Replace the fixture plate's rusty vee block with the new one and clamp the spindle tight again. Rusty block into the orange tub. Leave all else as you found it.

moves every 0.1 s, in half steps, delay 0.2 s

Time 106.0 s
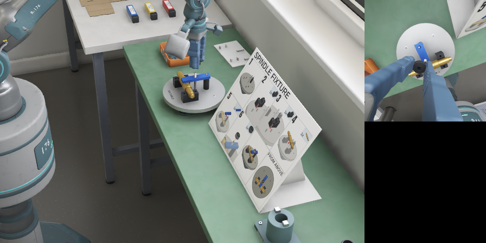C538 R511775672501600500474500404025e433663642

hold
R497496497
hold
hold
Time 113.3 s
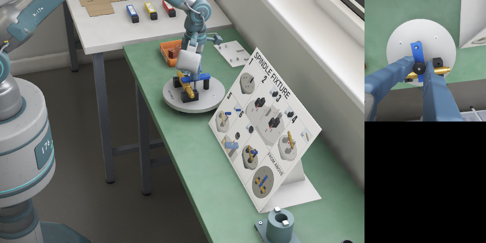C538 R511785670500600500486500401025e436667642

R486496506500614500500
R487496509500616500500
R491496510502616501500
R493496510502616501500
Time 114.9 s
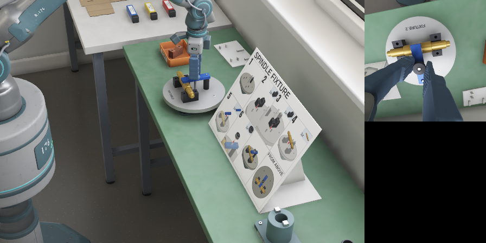C538 R512785676499600501526500597025e437670645

R506496487496616499500
R504496487498616499500
R500496485498616499500
R498496485498608499500
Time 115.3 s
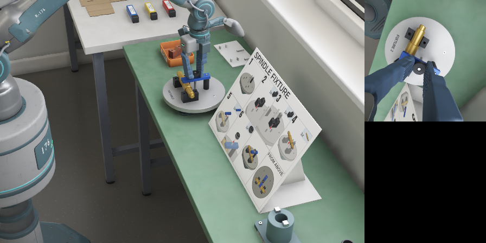C538 R514785674500600501595500531025e438671644

R497496489498568501500
hold
hold
R497496497500500500500
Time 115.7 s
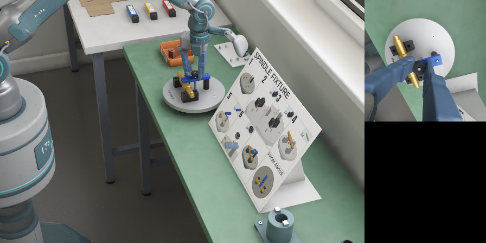C538 R514785672500600500595500469025e438670643

hold
hold
R501494496500498500510
R503494497500490500508
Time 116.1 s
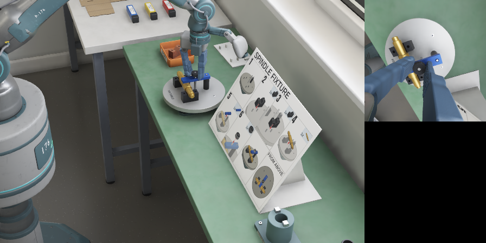C538 R514785672500600500595500468025e438670643

R504494501500450500500
R500496508500406500500
R495498515500384500500
R492498514500382500500
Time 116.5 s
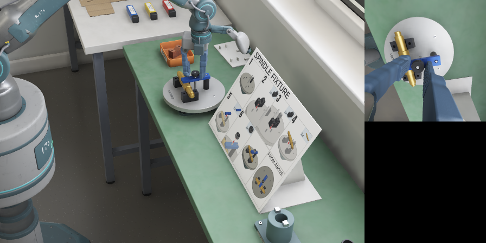C538 R515784673500600500600500493033e438671643

R488498511500382500500
R487498509502382501500
R486496506502384501500
R484496504502384501500
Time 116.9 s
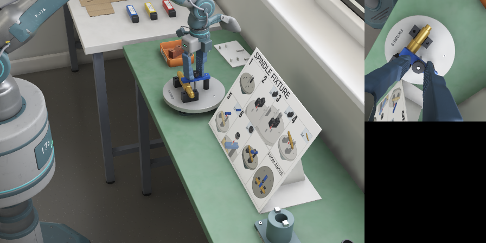C538 R514785676500600500558500581033e437671645

R483496501502384501500
R484496497500384500500
R483498493500384500500
R484498491499384502500
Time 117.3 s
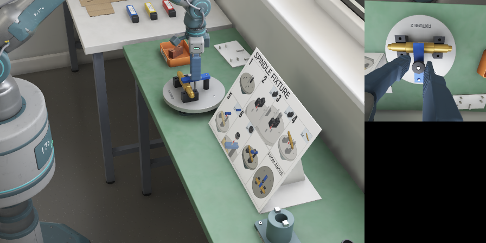C538 R511785677501600500474500596033e436668645

R487498488499384502500
R489496486499382502500
R492496485500382500500
R496496484502384501500
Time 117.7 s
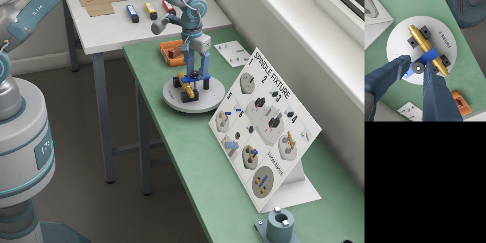C538 R508785675500600500408500540033e435666644

R499496483499384502500
R501498484500384500500
R504498487500384500500
R508498488500392500467
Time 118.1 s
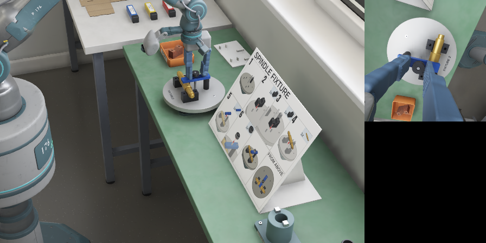C538 R508785672500600500407500464033e434666643

R504498493498432499500
hold
R498496499501498498500
hold
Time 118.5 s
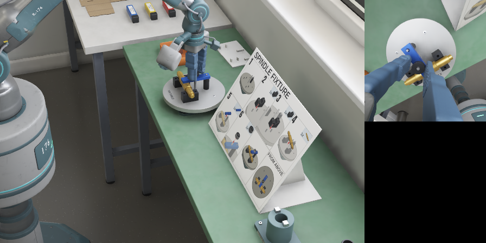C538 R510785670500600500447500415027e435666642

hold
R495494496500508500500
R494494500500550500500
R492496506500596500500
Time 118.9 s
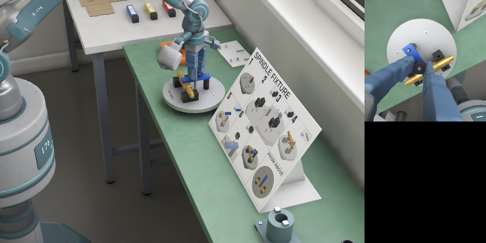C538 R510785671500600500446500416025e435666642

R491496510500616500500
R495496511500618500500
R497496512502616501500
R499496510502616499500
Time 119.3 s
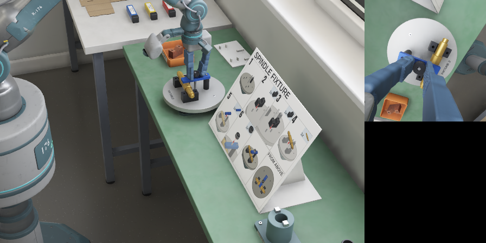C538 R508785673500600499402500481025e435666644

R503496511501616498500
R505496510501616498500
R508496507501616498500
R509496505501618498500
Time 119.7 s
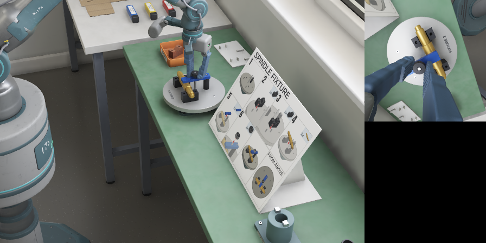C538 R509785675500600499417500556025e435667645

R510496503501618498500
R511494499501616496500
R511494497499616498500
R512496493497620497500
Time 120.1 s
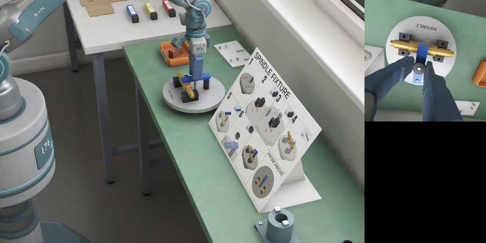C538 R511785677499600500491500600025e437669645

R511496491496618499500
R510496488498616499500
R506496485498616499500
R505496485496616499500
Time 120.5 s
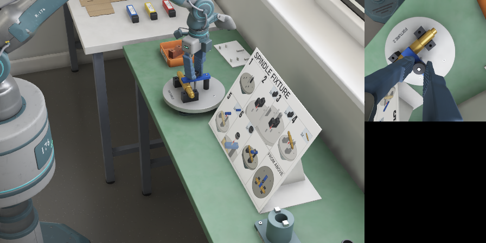C538 R513785676500600501572500569025e438670645

R501496484496616501500
R498496485498608501500
R497496489498568501500
hold
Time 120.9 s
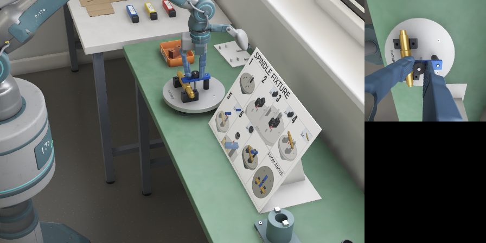C538 R515785673500600501598500479025e438670643

hold
R497496497500500500500
hold
hold
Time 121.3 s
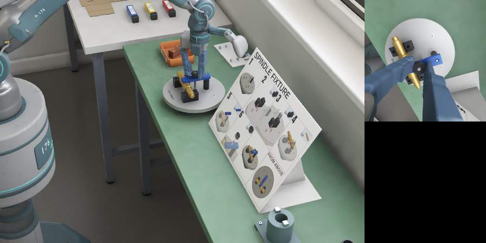C538 R514785673500600500595500468025e438670643

R499496496500498500510
R501494496500490500508
R502494501500448500500
R499498510500404500500
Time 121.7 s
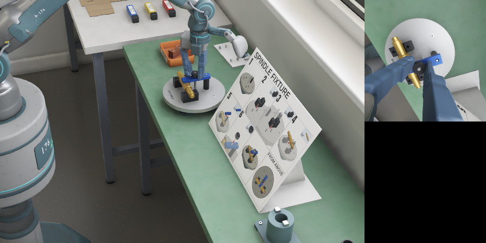C538 R515785672500600500596500470035e438670643

R495498515500386500500
R494498515500384500500
R490496512502382501500
R487498509502382501500
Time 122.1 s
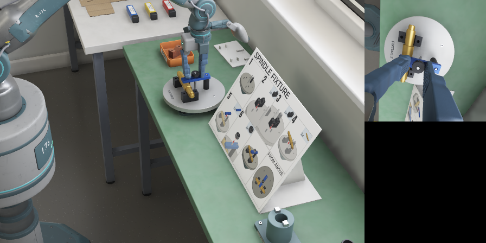C538 R515785675500600500588500547033e438671645

R486496506502384501500
R484496504500384500500
R484496499500384500500
R482496497502384501500
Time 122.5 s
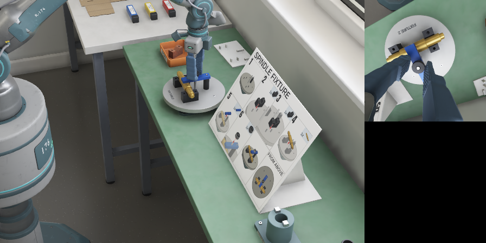C538 R512785677500600500518500598033e437670646

R483498493501384502500
R486498492499384502500
R487498488500382500500
R489496486500382500500
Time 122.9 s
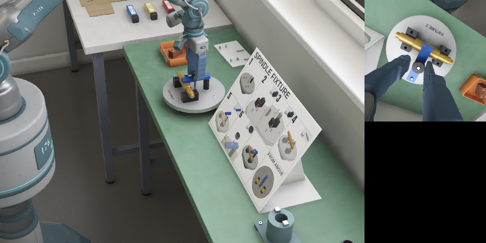C538 R509785676500600500444500583033e435668645

R492496483499384502500
R494496484499384502500
R498498485500384500500
R502498486500384500497
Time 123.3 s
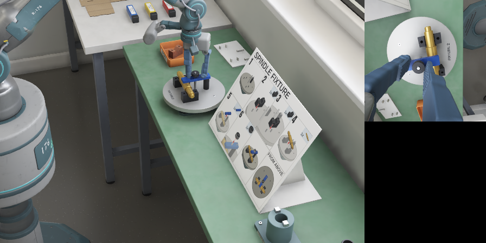C538 R508785673500600500400500508033e434666644

R505498485500384500497
R506496487500392500467
R504496493500432500500
hold
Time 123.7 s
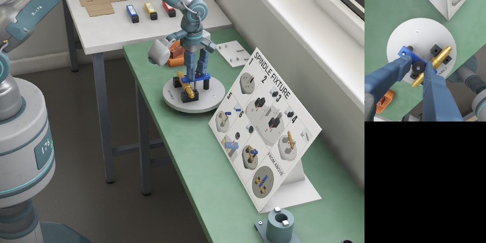C538 R509785671500600501431501428027e435666642

hold
R495496496500510500500
R493496502500550500500
R490496505498594499500
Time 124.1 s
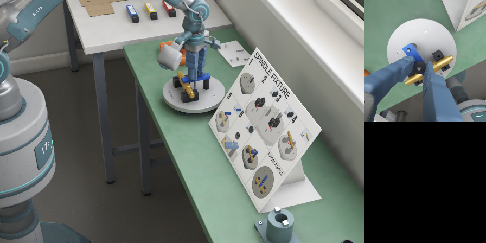C538 R510785671500600500445500417025e435666642

R491496510498614499500
R493496510500616500500
R497496512502616501500
R499496512502618499500
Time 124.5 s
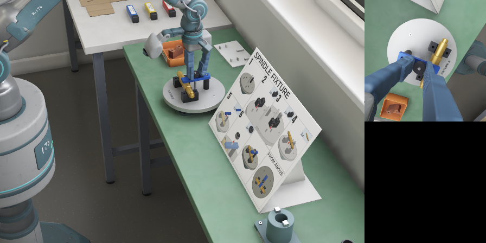C538 R508785672500600499405500470025e435666643

R503496511502618499500
R505496510501616498500
R508496509501616498500
R509496505501616498500
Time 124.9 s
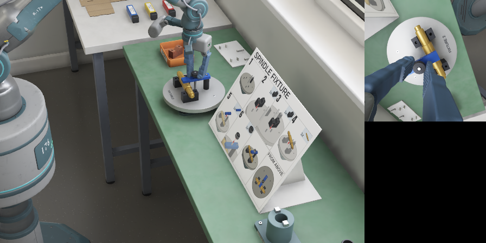C538 R509785675499600500417500556025e435667644

R512496503499616498500
R513496500499616498500
R511496497499616498500
R512496493499616498500
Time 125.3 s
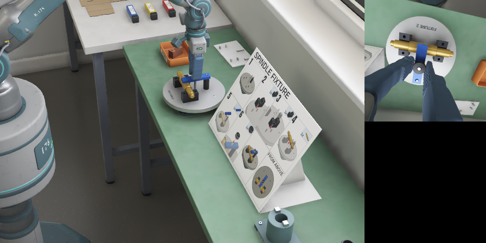C538 R511785676499600500503500600025e437670645

R511496491497616497500
R508496488496616499500
R506496487496616499500
R502496486496616499500
